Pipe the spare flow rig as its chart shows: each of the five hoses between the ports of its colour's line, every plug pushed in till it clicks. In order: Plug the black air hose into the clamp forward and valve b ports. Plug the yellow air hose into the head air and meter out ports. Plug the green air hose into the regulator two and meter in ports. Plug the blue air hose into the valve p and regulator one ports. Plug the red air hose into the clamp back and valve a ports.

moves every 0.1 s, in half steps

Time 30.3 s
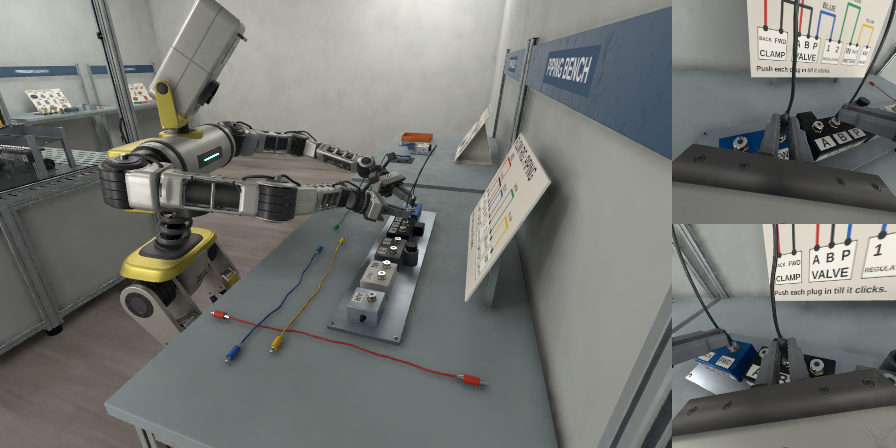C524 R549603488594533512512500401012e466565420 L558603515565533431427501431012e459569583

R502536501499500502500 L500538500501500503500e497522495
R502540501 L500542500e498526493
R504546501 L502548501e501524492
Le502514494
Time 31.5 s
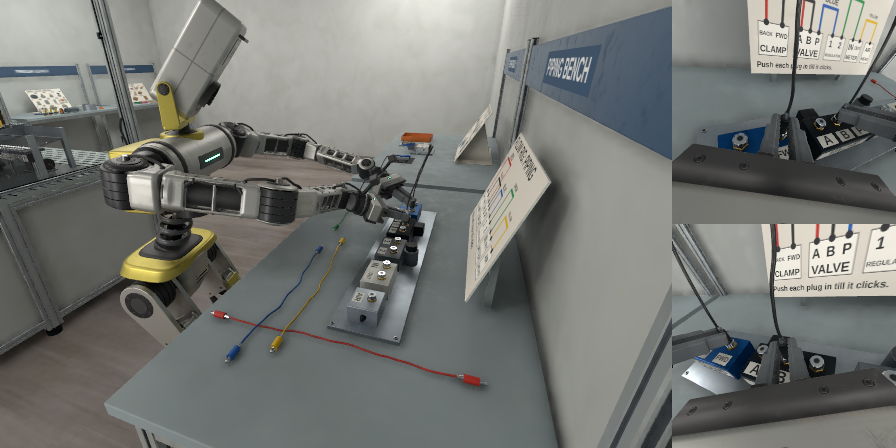C524 R549605488593535511512500401012e466566421 L558604515564534431427500432012e459572583

Re501490503
hold
hold
hold
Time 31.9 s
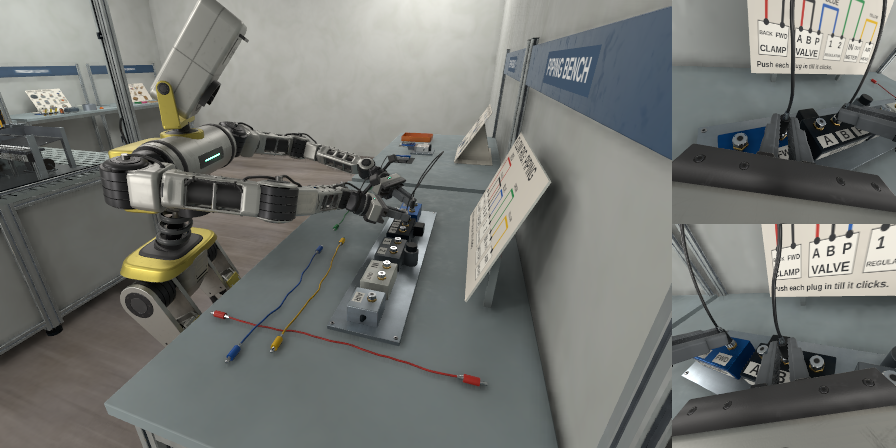C524 R549605488593535511512500401012e466565421 L558604515564534431427500432012e459571583

hold
hold
R502496501501500498510 L500496500500500500510
R502496501501500498509 L500496500500500500509
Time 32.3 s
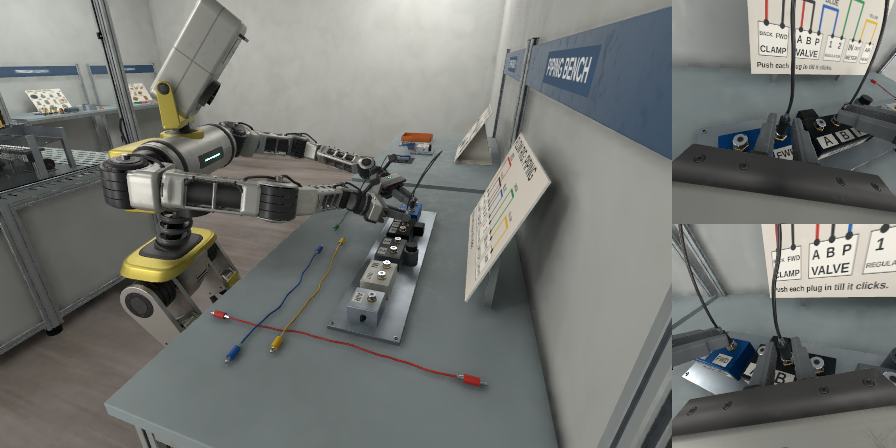C524 R549604488593535511512500401022e466565421 L559603515564534431427500432022e459571583

hold
hold
R494500500 L494502504
R478496497 L484498516
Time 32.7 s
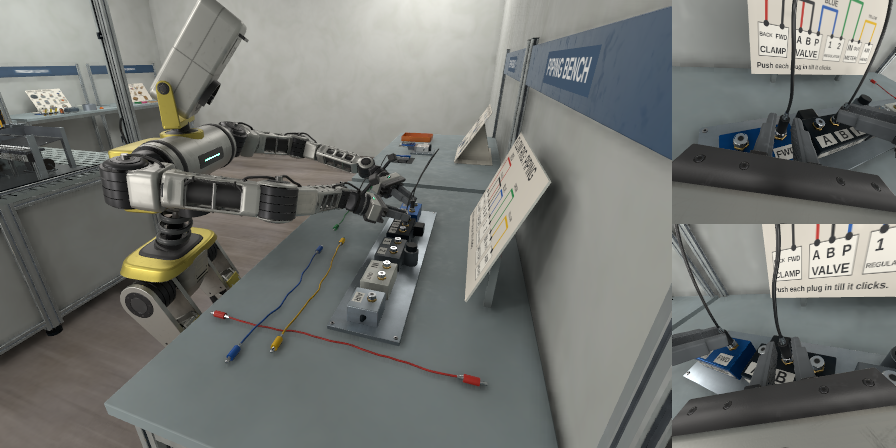C524 R548604488593534512512500401021e466565421 L558604516564534431427500432021e458571583

R462490494 L474494529
R446488491 L462490538
R439488482497498503500e501482458 L455488536504504501500
R441492460490492511500e499468439 L458492512516508503500
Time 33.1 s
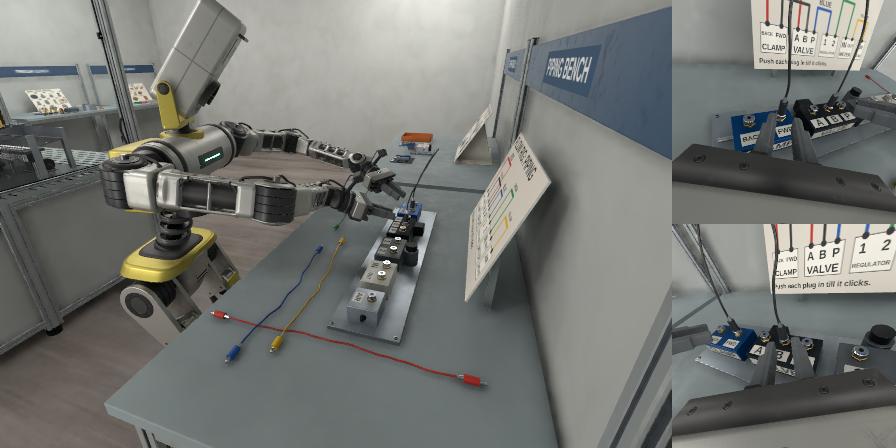C524 R536602485592536513514499401021e466563413 L549602523563537431426501433021e451568589

R450496442483486520500e494458422 L464494488523512505500
R454498428480484523500e487452416 L466496476529516507500
R454498426479484525500e480446418 L466500474531516508500e504484499
R454496426479484527500e475446422 L466498474531516508500e511470497
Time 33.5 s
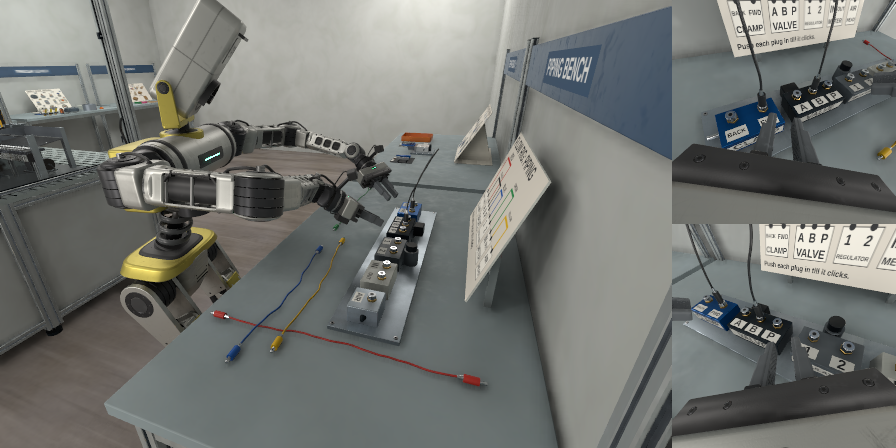C524 R526601470583554516527488404021e463553396 L541601518553554435419511443021e451562591

R455496424479482527500e469446427 L466498474531516508500e520468492
R453498424479482527500e463444431 L468496475531514508500
R453496424479484525500 L466500474530514510500
R453498424479484527500 L468498477531516508500
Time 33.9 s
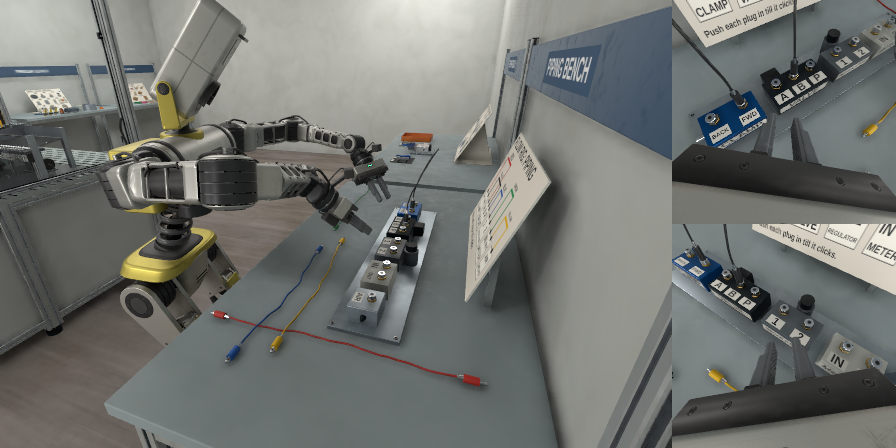C524 R515600453569571516542480411021e456542381 L534600513542572444412518456021e454556589

R451498423479482527500 L466496474531516508500
R453498424481482527500 L467498472531516508500
R453500424479484527514e455466458 L467500472531516508515
R453502426479482525500e455472462 L467502472531516508500
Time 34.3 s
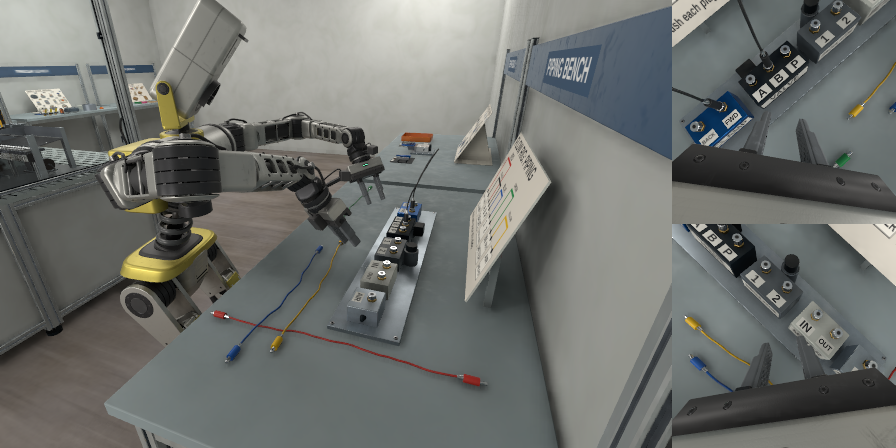C524 R505600437552585512557476421035e445534369 L527600507531586459406521472036e460553584

R452502428479482525500e457478465 L464502474531516508500
R454504428481484527500e461486471 L465504472531516508500
R454506428479484527500e464492474 L466506470531514508500
R454506426479482527500e466492476 L466506470531514508500
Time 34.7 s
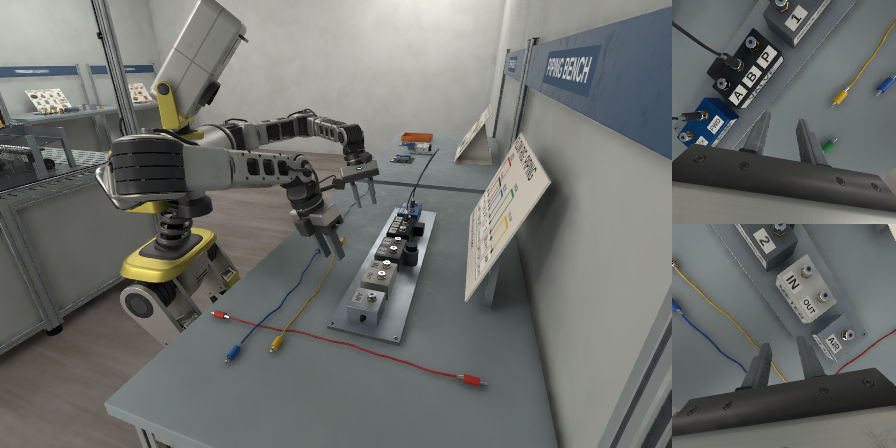C524 R494601421533594504571478434035e436531362 L519601501522595477403520488036e468550576

R454506428479482525500 L466506470531516508500
R456506429479484525500 L466506470531516508500
R454506428479484527500 L465506472531516508500
R454504428479484527500 L467502472529516507500e533478437
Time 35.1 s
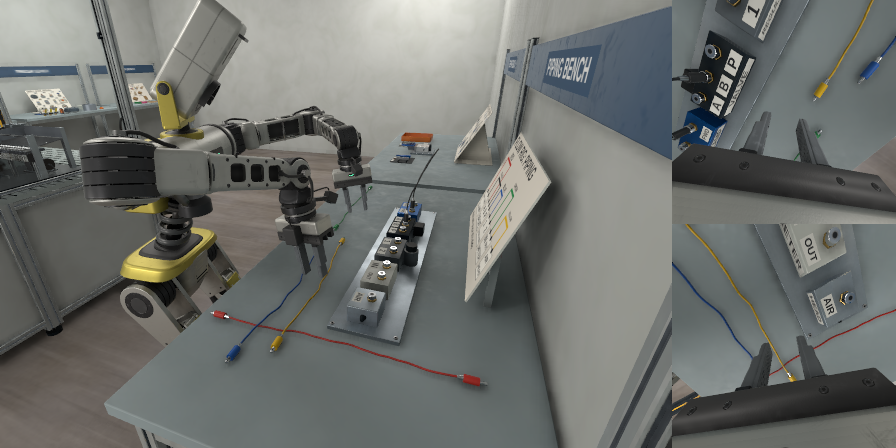C524 R484602405515599493583484447035e430531358 L512602494515599498401515504036e476546564

R454504426479484525500 L467504472529514507500e530478434
R454504426479484525500 L468504471531514508500
R454504428479484525500 L466504470531516508500
R456502429479484525500 L468502471531516508500
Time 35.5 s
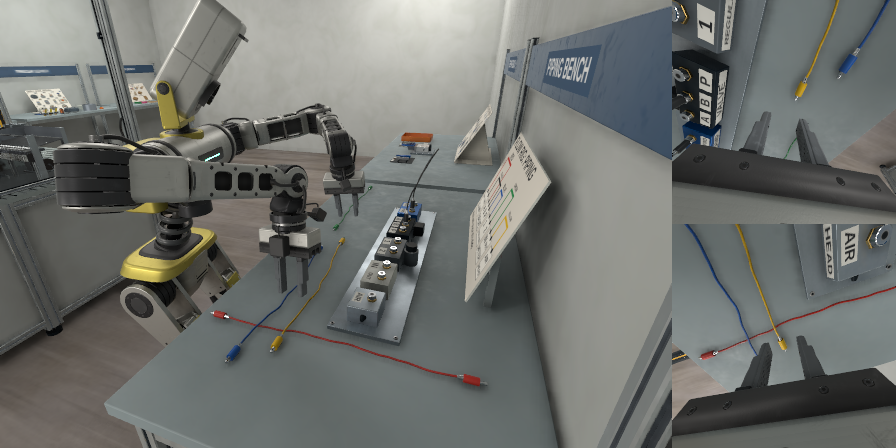C524 R474603389498598479591493460035e424532354 L504603488511597520402507519036e483542549

R460508435480484523500 L470508476529514507500
R470524450484488518500e491522489 L477524480521510507500
R479538468490492511500e497526491 L485538487511506504500
R490540486 L494540494506504502500
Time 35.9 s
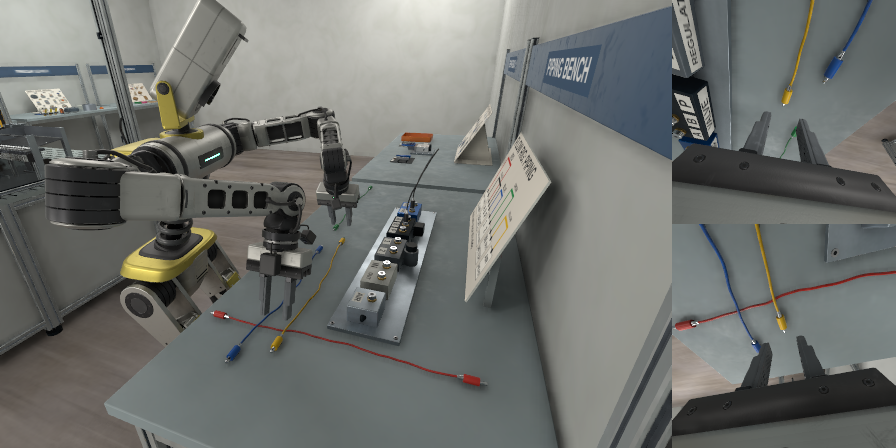C524 R468609379489594469595500468035e421536352 L500608484509594533403500526036e485543537

R499532497 L498532499
R502516501 L500518500
hold
hold
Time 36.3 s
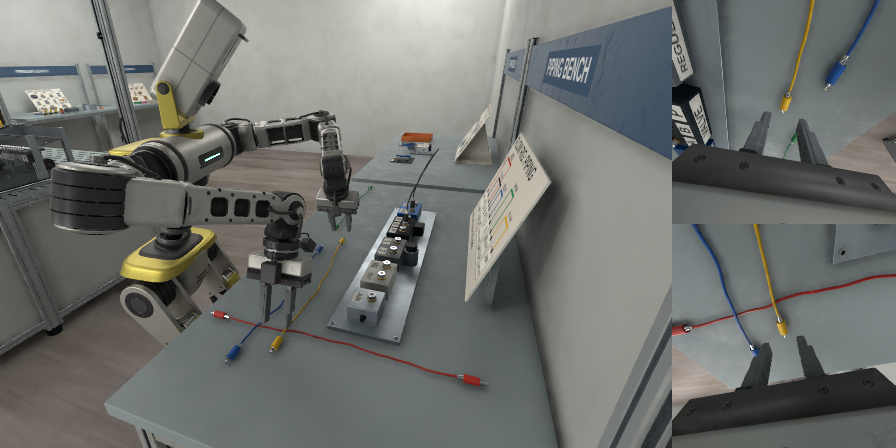C524 R468612379489594468595500468035e422537352 L500612484509594533403500526036e486546536

R500512500 L499512502
R499528497500498500500e503524497 L501526503498504499500
R499542497497498501500e506528496 L501540503
R499548496498498499500 L499548502500504500500
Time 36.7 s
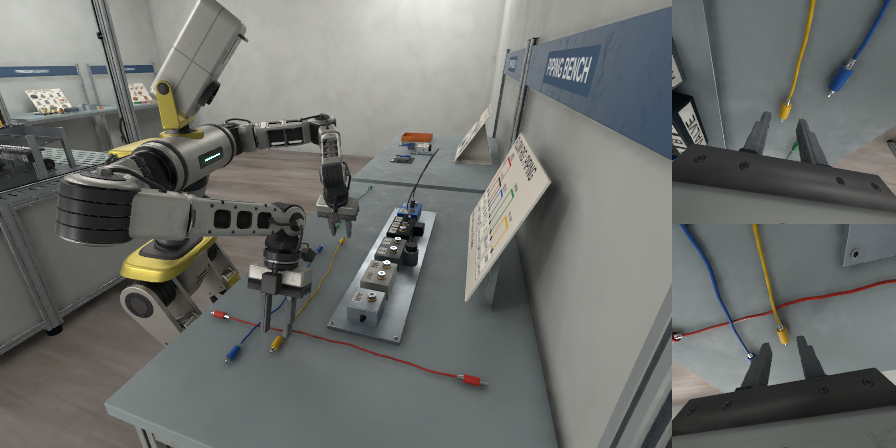C524 R468619379489594467595500469035e423541351 L500618484509594532404500528036e486548536

R501540498500498500500 L499542502
R500528500 L499528502
R500514500 L500514500
L500506500
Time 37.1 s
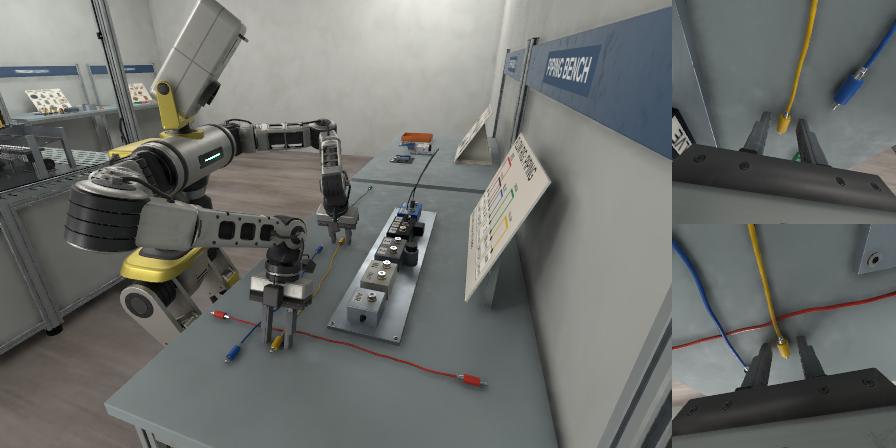C524 R468624379489594468595500470035e425544352 L500624485510594532404500529036e486552536

R500500500
R500500500500500500465 L500502500500500500464
hold
hold
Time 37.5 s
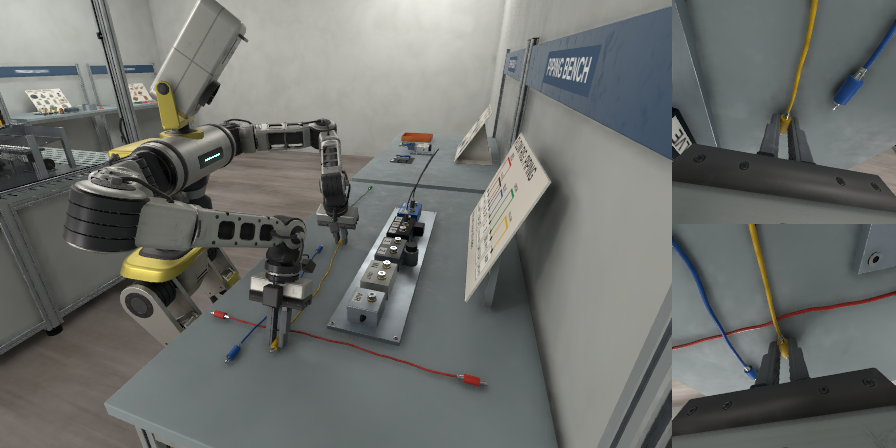C524 R468624379489594468595500470012e425544352 L500624485510594532404500529012e486552536

hold
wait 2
R503478503506504494500 L499478497490496497500e498484514
R506454506513510485500 L501454492480490496500e495470530
R513446506519514479500 L504444487473486493500
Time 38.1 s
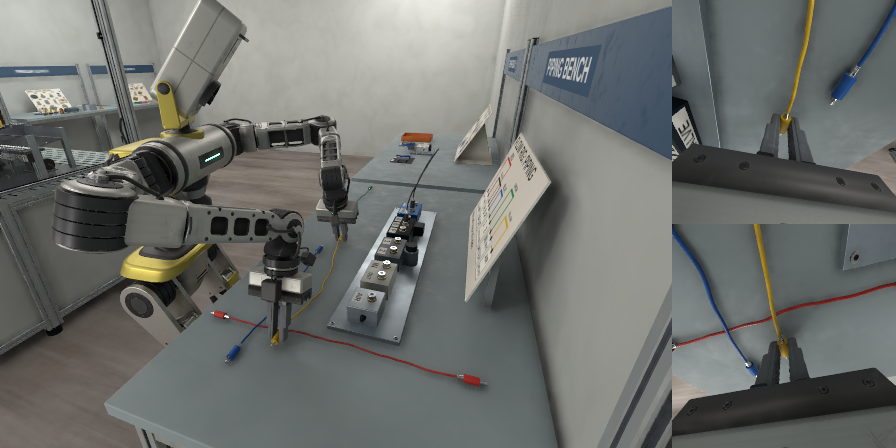C524 R468619379493596472594497466012e420542350 L500619484511596526403504525012e486549539

R522452503523516476500 L509452484468484494500
R530464499523516476500 L514464482466484493500
R534472498523516476500 L517472480467484491500
R536476499524516476500 L517476480467482491500
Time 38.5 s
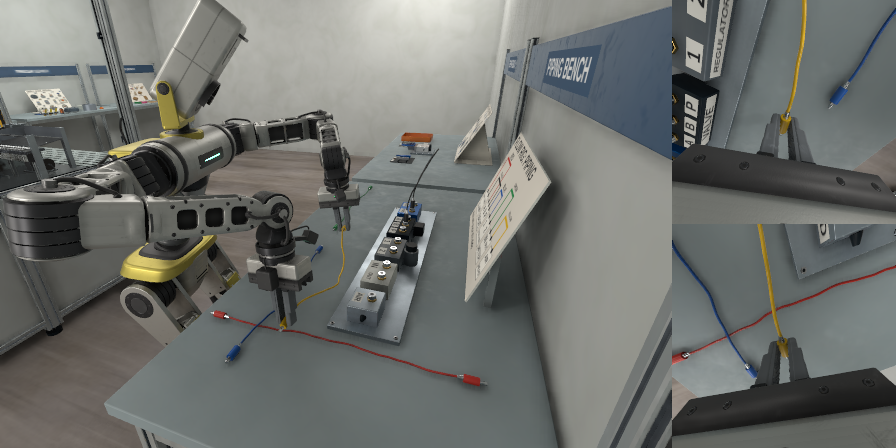C524 R474610380509599489588487454012e410543346 L503610480515599503402514511012e483547549

R539476498523516474500 L517476480466482493500
R537476497523516474500 L519476479466484493500
R532478498523516476500 L520478477466484493500
R530478497523516476500 L519478475467484491500
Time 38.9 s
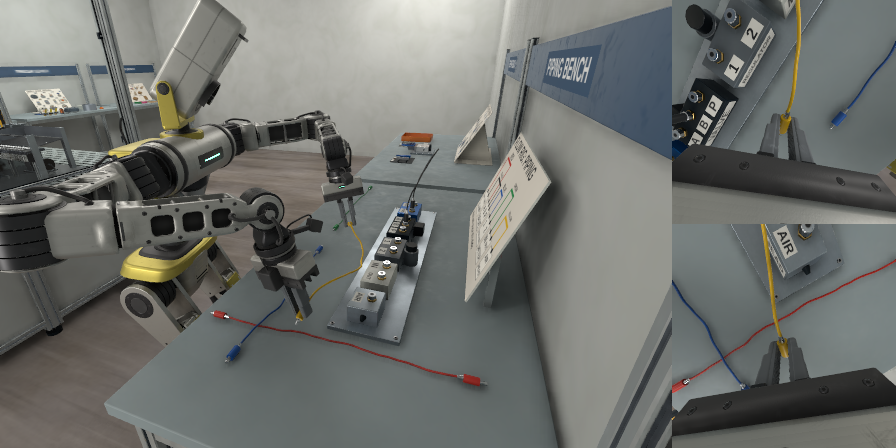C524 R482605379527596504578481440012e403546345 L507605475521596481402520494012e481549556

R528478497525516474500 L521478473467482491500
R527480496525516474500 L523480469466482493500
R525482495523516474500 L523482468466484493500
R522482497523516476500 L522484465467484491500
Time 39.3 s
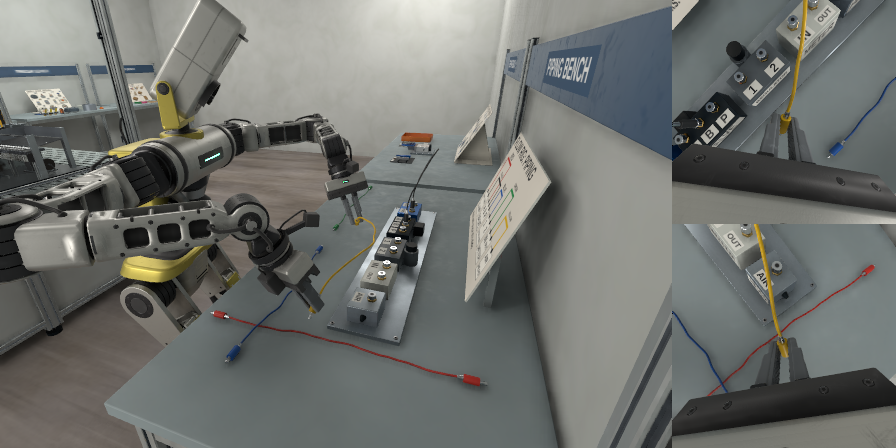C524 R488600378546587517566479428012e395549344 L511601469530587461405522476012e479552561

R521482499523516476500e481508500 L523482461465482491500e498514506
R522484505525518474500e473512500 L519484454467482491500
R523486512525516474500e479512501 L515486446467484491500
R527488519523516474500e489508501 L512486437466484493500
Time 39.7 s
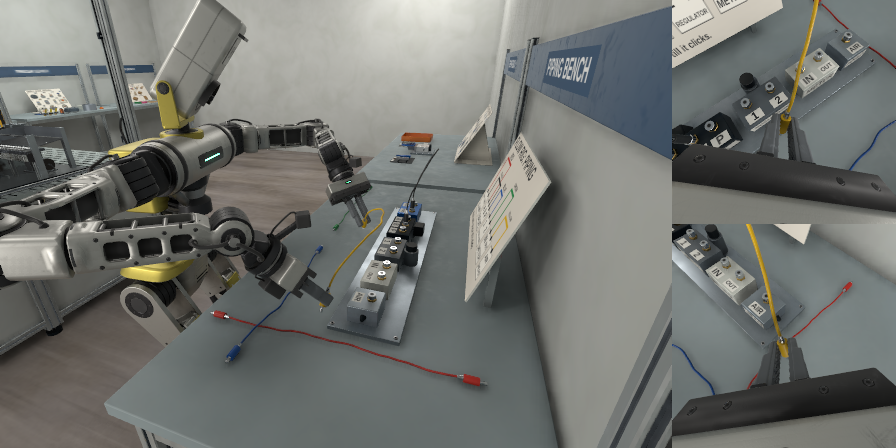C524 R493597379564573524552482416012e390552343 L516597458542573445411519458012e479557559

R533486528523516474500 L508486429465484493500
R533490534523516476500 L504490422465482491500
R534492538523518476500 L502490416467482491500
R533492540523516476500 L501490418469484492500
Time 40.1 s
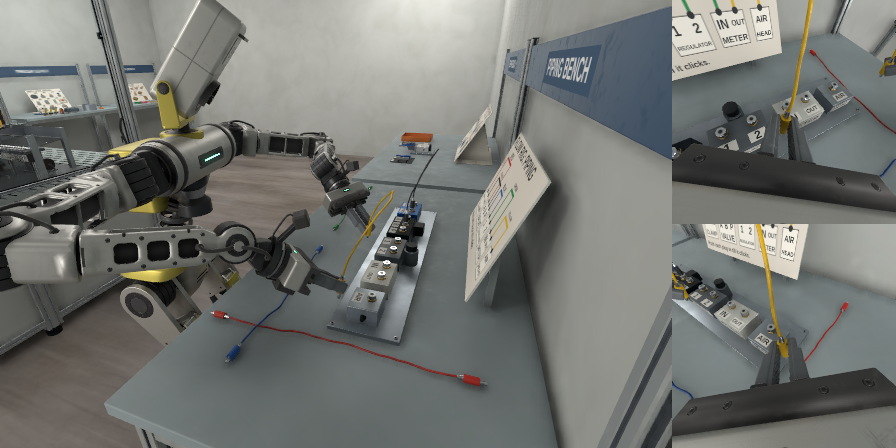C524 R501595386580555526538489408012e392552343 L517594441553554435419511443012e482567549

R531490540522514478500 L501492425471486493500
R534494536519512481500e535524503 L504496428473486493500e498552436
R539500534516512482500 L509502427475486494500e495548431
R544512527513510485500 L519512435483490494500
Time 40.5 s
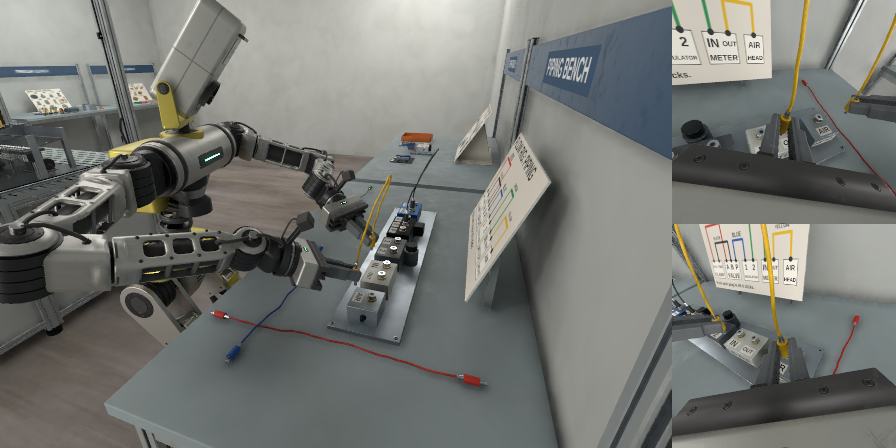C524 R508594395589538525528497404012e400557344 L518594425562538432426502433012e482579534

R548522522 L527526448492496498500
R538526512503502497500 L524528470
R518520504 L512524489
R503512499 L503514499
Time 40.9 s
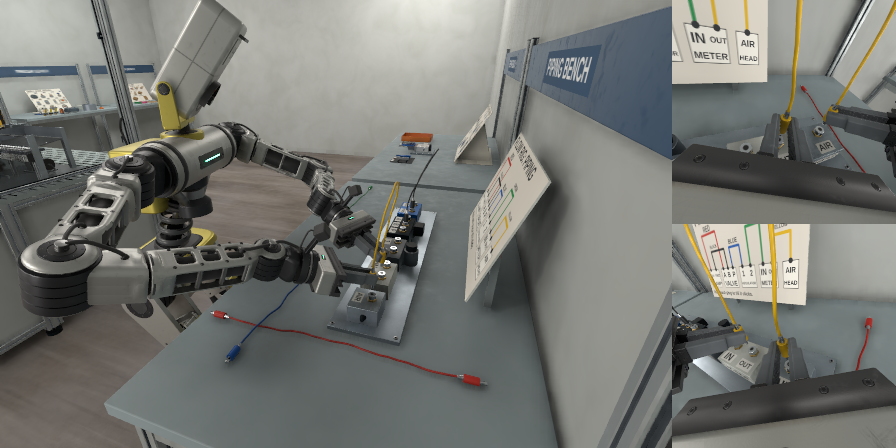C524 R516599398591534524525500403012e408562346 L523599417564534431427500432012e481583527

hold
hold
hold
hold
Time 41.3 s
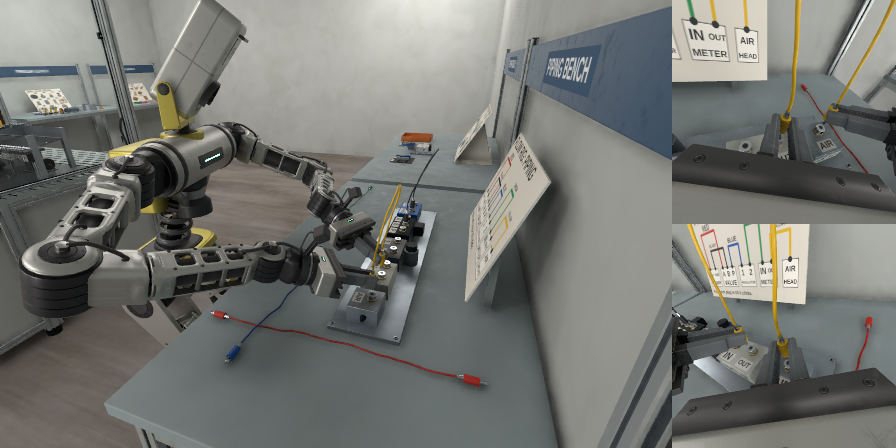C524 R516599398591534524526500403012e408562346 L523599417564535431427500432012e480584527

hold
hold
hold
R500506500 L502504501
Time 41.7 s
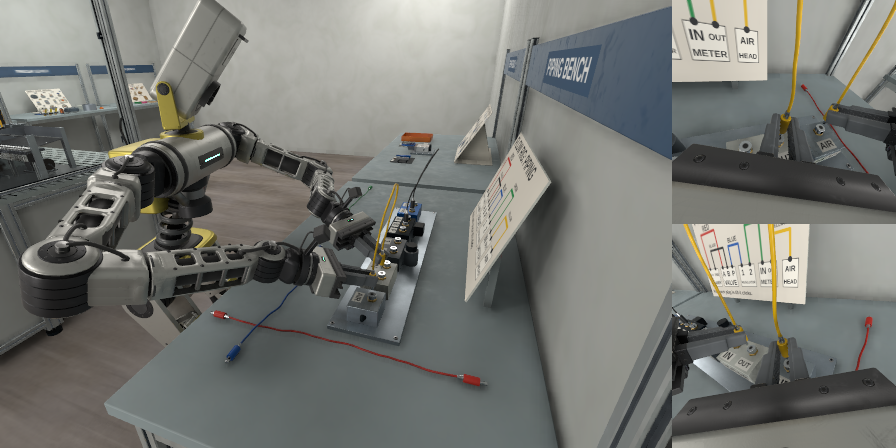C524 R516599398591534524526500403012e408562346 L523599417564535431427500432012e480584527

R499512502 L503510499
R499516502 L501516498
R500516500 L501518498
R500518500 L500520500
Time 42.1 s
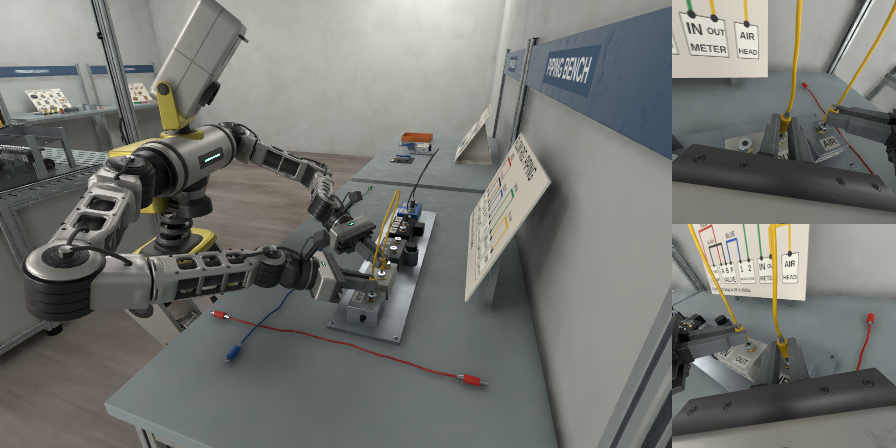C524 R516602398591534524526500403012e408564346 L523602417564535431427500432012e480585526

R500520500 L500522500
R500530500 L499530502
R500538500 L500536500
R500542500 L500542500
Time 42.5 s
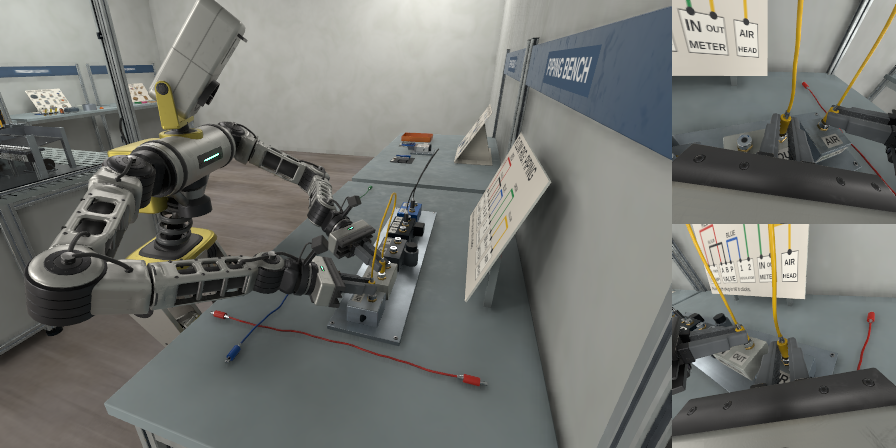C524 R516604398592531524525499403012e408567346 L523604417565532431427501432012e478588526

R500546500 L500548500
R500540500
hold
R500532500 L502532501
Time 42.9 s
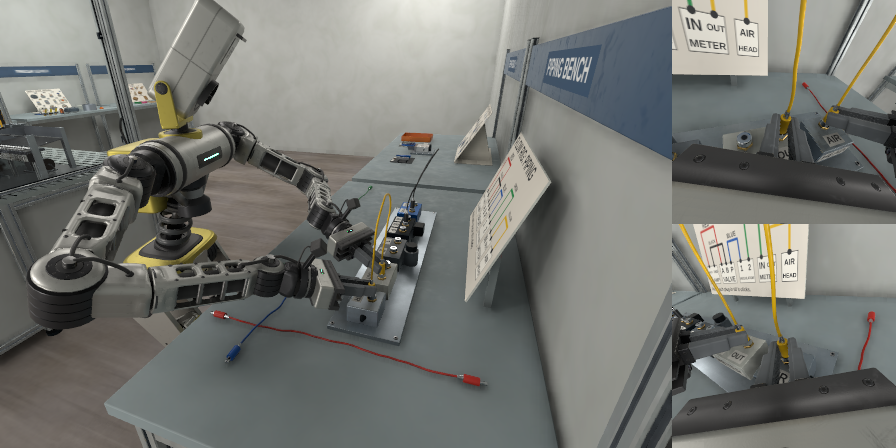C524 R516605398592530524525499403012e408569347 L523605417565530430427501432012e477590526

R500524500 L502524501
R500510500 L502510501e508484501
R500500500 L502500501e510480501
R500496500 L500496500e506486500
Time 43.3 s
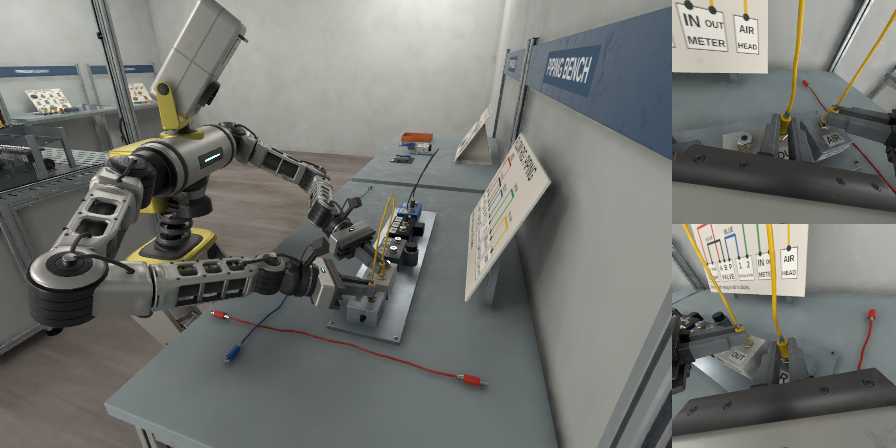C524 R516605398591533524525500403012e408567346 L523605417564534431427500432012e479587526

Le502492501
hold
hold
hold
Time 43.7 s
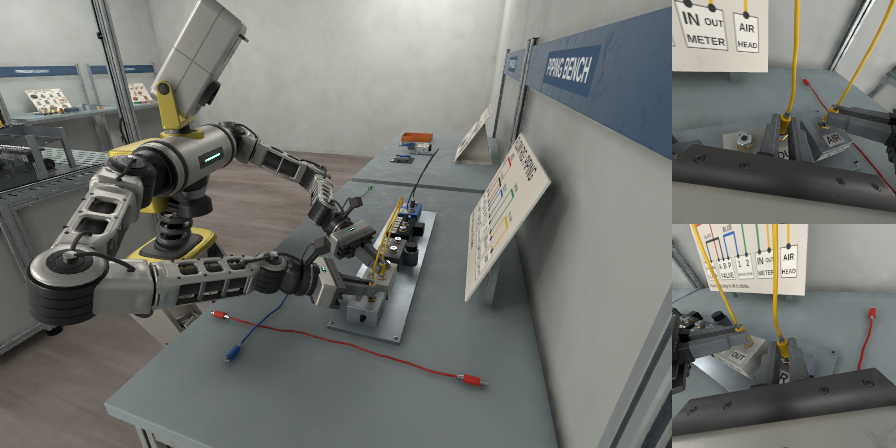C524 R516605398591534524526500403012e408566346 L523605417564535431427500432012e479587526

R500496500500500500510 L499496502498500499510
R500496500500500500509 L499496502498500499509
hold
hold
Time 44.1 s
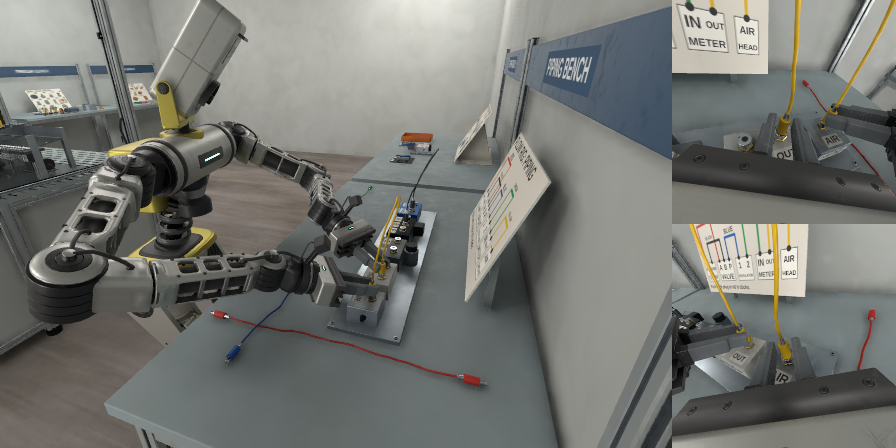C524 R516605398591534524526500403021e408565346 L523604417564534431427500432021e479587527

R494502498 L497502503
R477496495 L484498516
R459492491 L473494531
R445490488 L462488545503500499500
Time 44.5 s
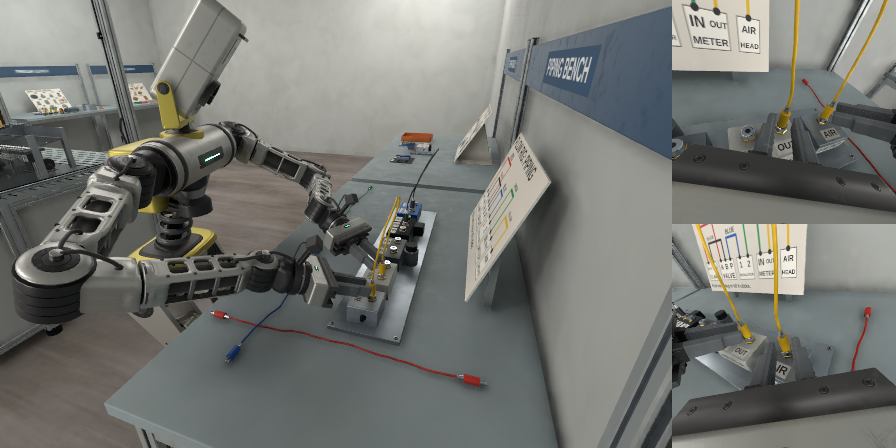C524 R511604397591534524525500403021e404564345 L520604421564534431427500432021e478587530

R444490497497498503500 L464488558506504500500
R460490521492496512500 L486490575515510501500e509456576
R477492545488494519500 L509494589525516500500
R484496556486492525500e539480502 L520496595531520502500
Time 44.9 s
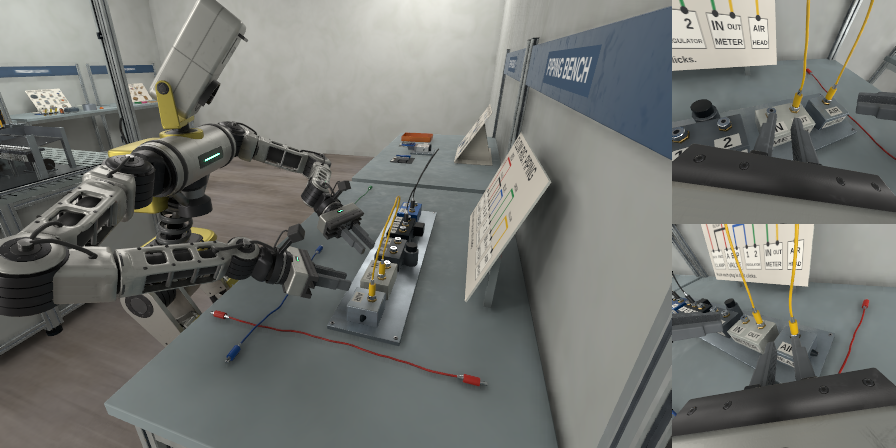C524 R502601401587543524528497404021e399560344 L516602436560542431422508437021e479579546

R485498558485490527500e553478507 L519494597531522502500
R485496558485490527500 L520492599531522502500
R483496560486492525500 L520494599531522502500
R483496558484492524500 L520494599532522500500
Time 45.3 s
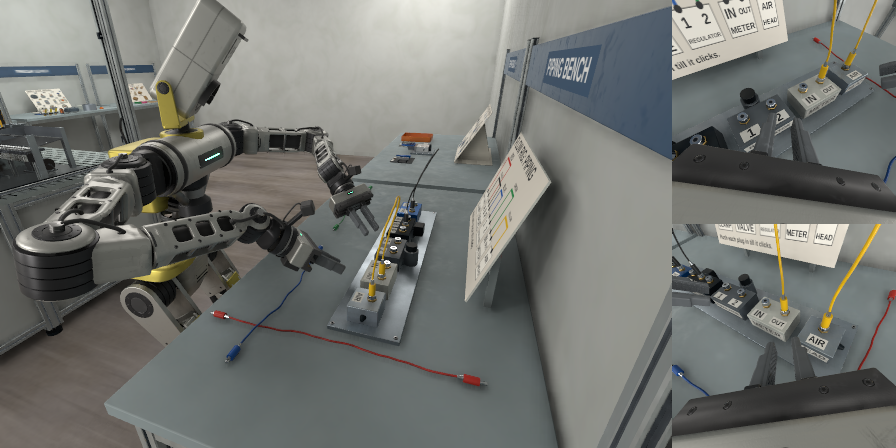C524 R498601414575561524535492407021e411556346 L520601458548558434413520454021e477560564

R483494558483492526500 L522494600532522500500
R485494558485492527500 L524494600531520502500
R485494558486492525500e574466537 L524494600531520502500e483476520
R485494558486492525500 L521494597532522500500e474476529
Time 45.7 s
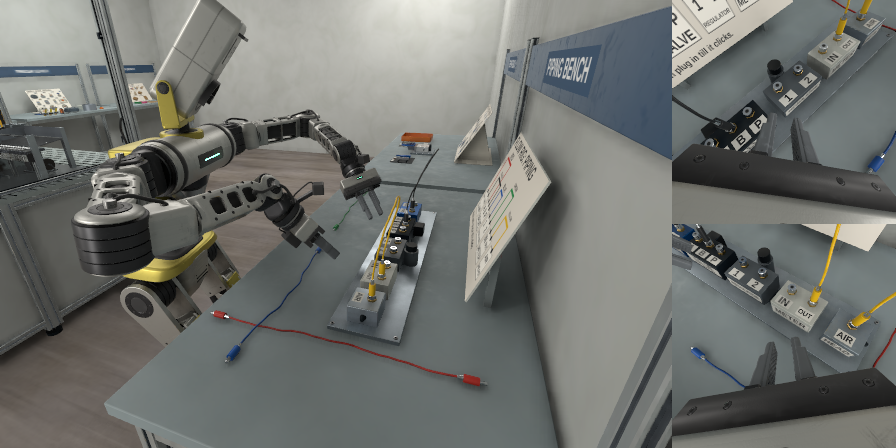C524 R495599426561577520543489411021e427550352 L525599480538573443408528474021e470549574

R487494559486492525500 L520494595532522500500e478474522
R489496560486490525500 L524494594532522500500
R488494561484490524500 L525496592531522502500
R488494561484492524500 L525496592531520502500
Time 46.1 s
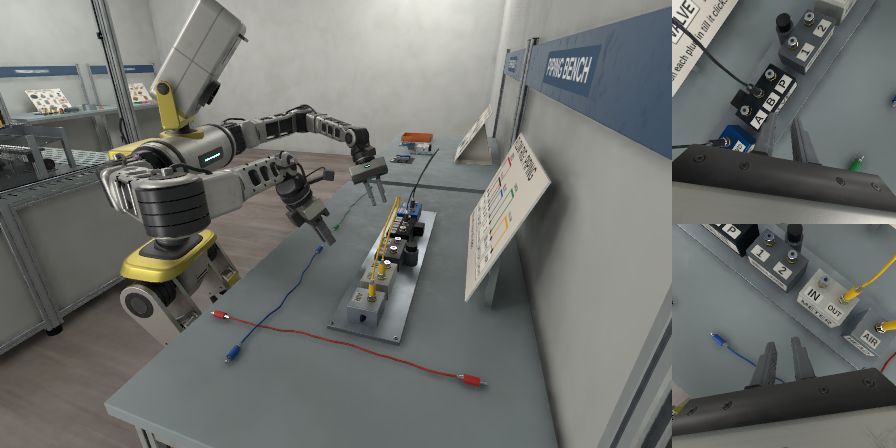C524 R492598440544589513552487415021e443544365 L530598501529585456405531496021e466546579

R490494562486492525500e560472574 L527494593532520500500
R491494560486492525500e553474576 L527494593534522500500
R489494560486492525500e548482579 L527494593534522500500
R488494561486492525500e543488581 L527494593532520500500
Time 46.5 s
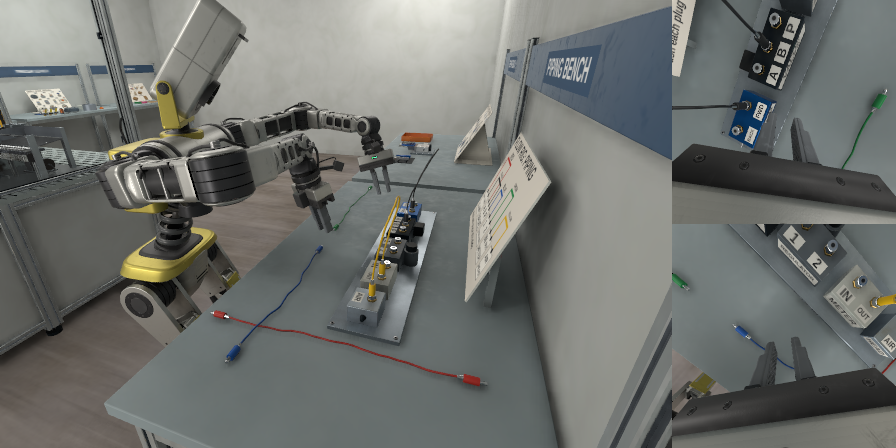C524 R489597453525597505559488420021e455538381 L536597521523594473406529519021e465544579

R488494561486492525500e537486586 L529494593532520500500
R490492562486492525500e532492588 L529494593532522500500
R492494558484492524500 L528494589532522500500
R490498551484490524500 L528498581532520500500
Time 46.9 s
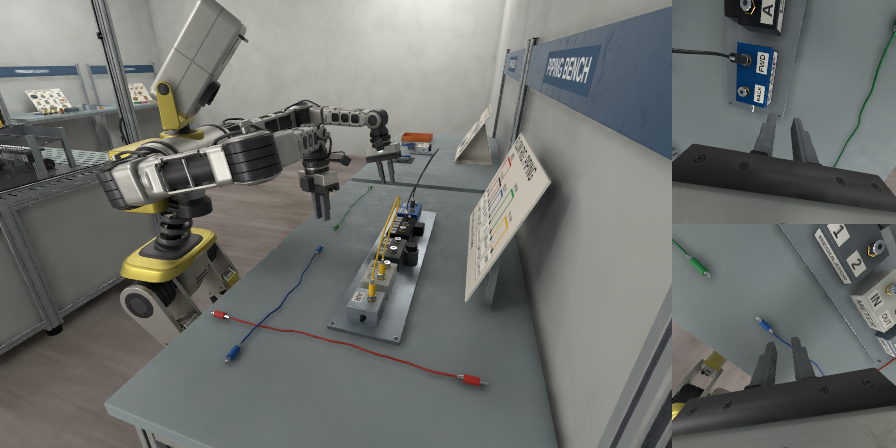C524 R487595466506600494566491425021e463537401 L542595542520598492411522540021e466542578

R490504545486490525514 L531504567532520500515e514490482
R492514531486492525500 L536514545532520500500e524492470
R493522517486492523500 L538522525532520500500e529498463
R494530504486492523500 L537530508532520500500
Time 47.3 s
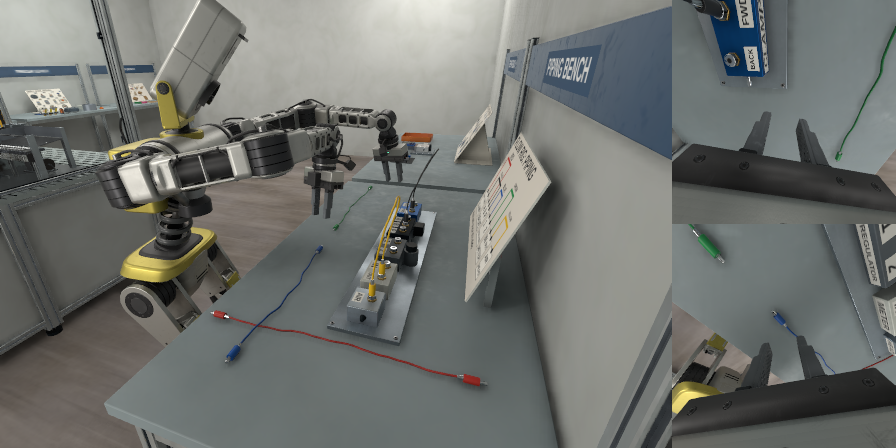C524 R485598474488598482572496431035e465540416 L549598553520597512419510557036e471541572

R494530498487494521500 L535530497528518499500
R497524497491496514500 L525524493519512500500
R499514497496496507500 L516514495511506499500
R498506499497498503500 L507506498
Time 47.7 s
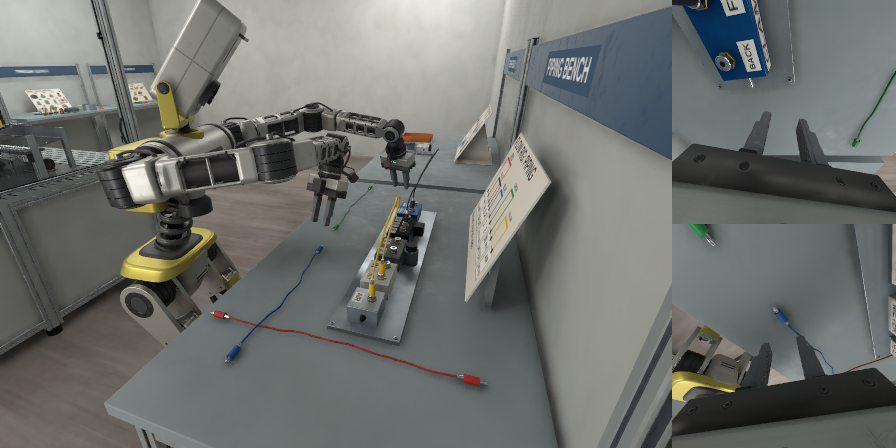C524 R484603473478594475575500434035e466544422 L555603552522594525425500566036e476543564

hold
hold
L500500500500502500500
hold
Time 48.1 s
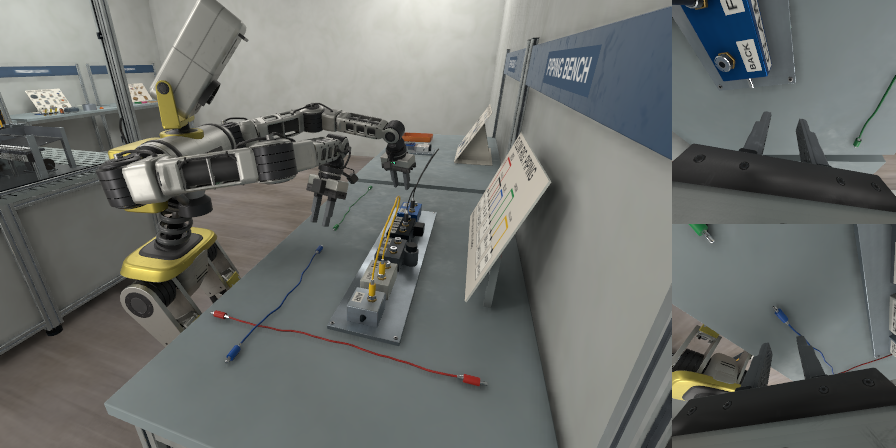C524 R484603473477594474575500434035e466544423 L555603552522594525425500566036e476543564

hold
B501500502
B502500511
B505500527
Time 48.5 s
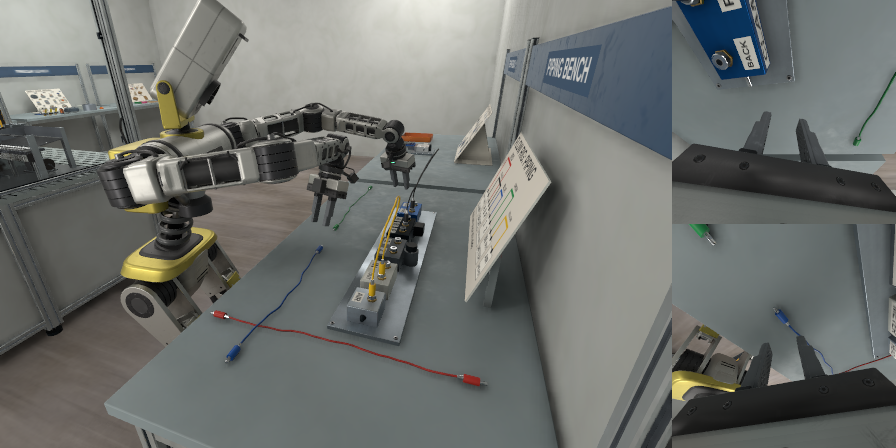C524 R485603474478594474576500435035e467544423 L555603554522594525425500566036e475543565

R501500503 L499500502500498500500 B508500543
L499500504 B510501555
B511501563
R499500502 L499500502 B512501567
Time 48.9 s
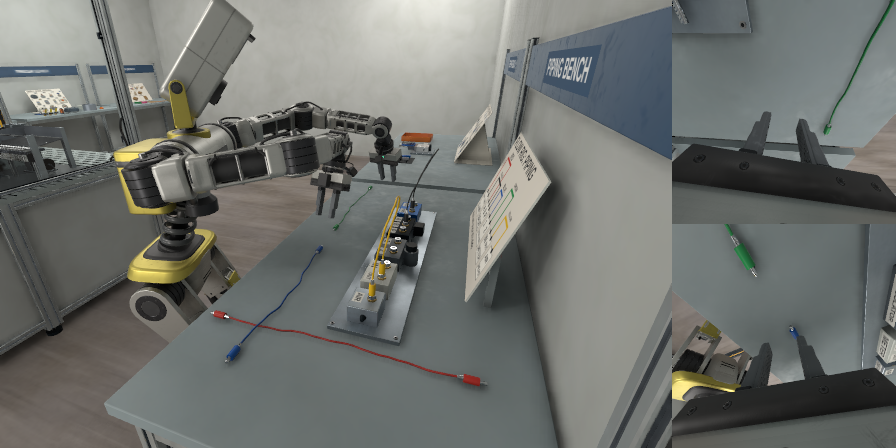C524 R488603489482594471585500447035e478544436 L544603579517594529415500552036e464543578

B511500566
B510500559
L498500499 B509500549
B507501535
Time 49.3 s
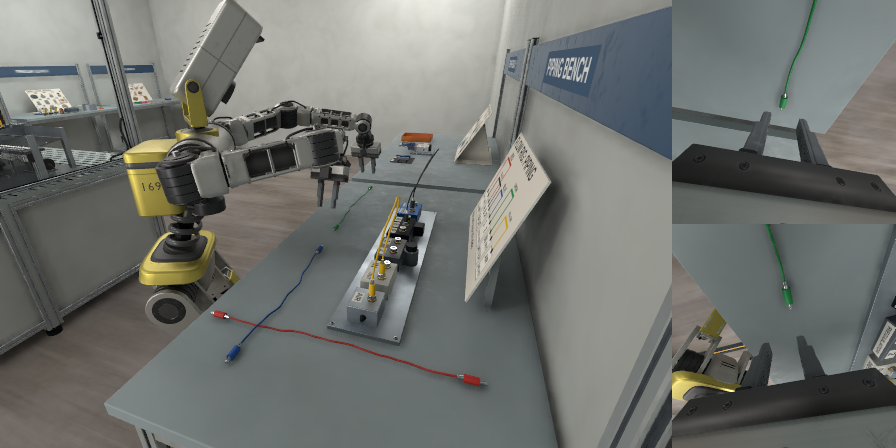C524 R488603506488594468593500464035e488544452 L527603605512594531407500536036e449543589

R501500498 L503500499 B503501519
hold
L501498496
R501500498
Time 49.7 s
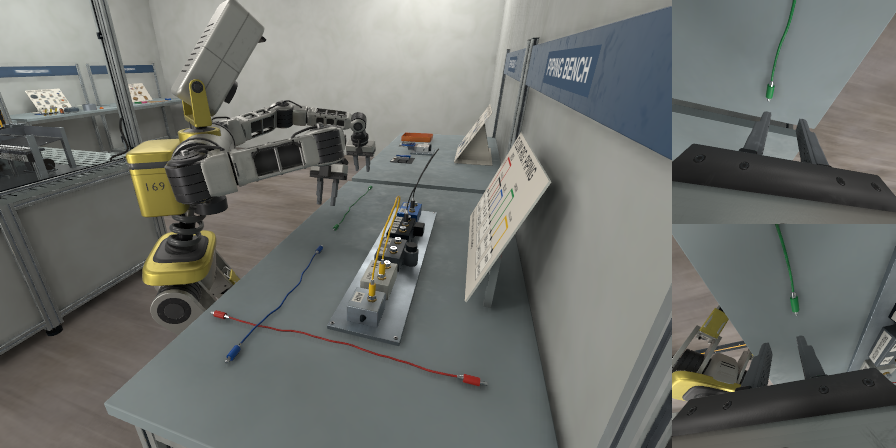C524 R488603509489594468594500467035e490544456 L523603609511594532405500533036e446543590

hold
hold
hold
hold
R510512501 L510514501
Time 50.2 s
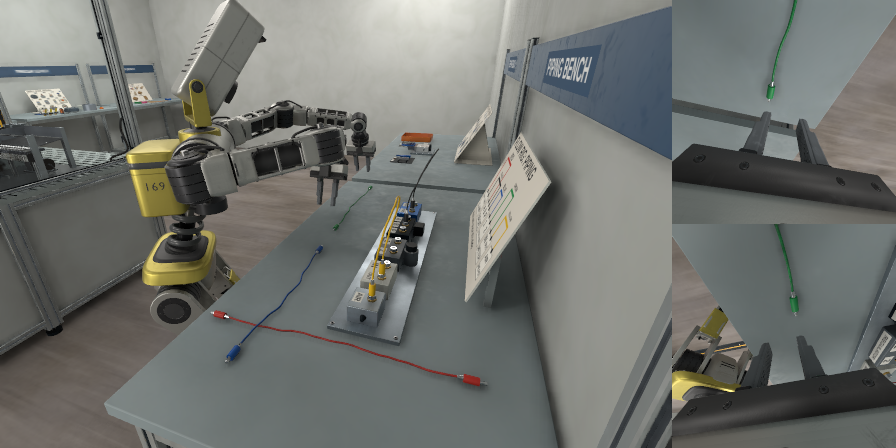C524 R488603509489594468594500467035e490544455 L524603609511594532405500533036e446543590

R522526503 L523526501
R530536504 L531536502
R532538504 L532538504
R524530504 L524530504503502499500
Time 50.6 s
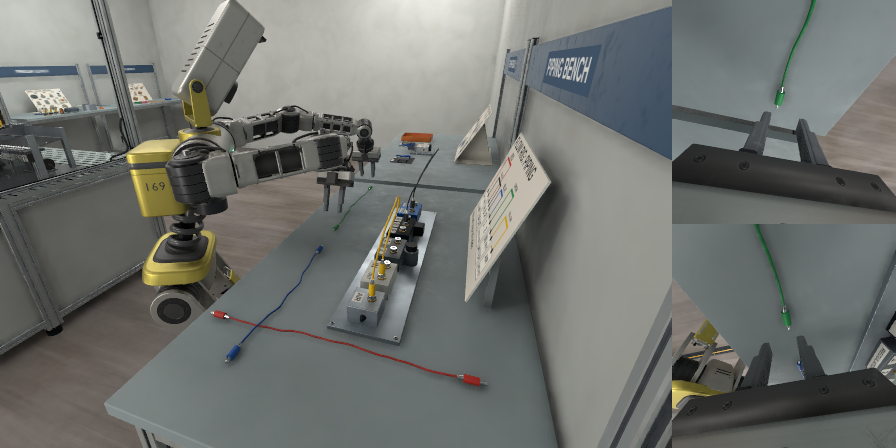C524 R494610510489594467594500467035e490549457 L529610610511594532405500533036e453548585

R514518502 L516516501
R506508502 L508506501
hold
hold
